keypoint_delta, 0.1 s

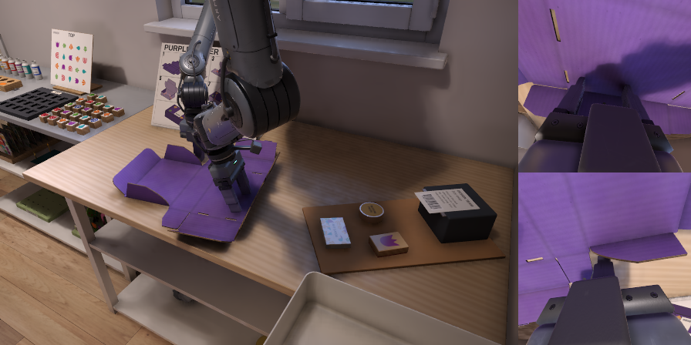R -202 603 1009, -5 100 3, -96 -6 29, 0. L -67 601 786, 28 96 -9, 30 0 95, 70. Base. Camera 619, -2 55 83, 100 3 0

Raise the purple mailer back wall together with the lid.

R499506500504500498496500501 L500509499499500504497499495 B500500500
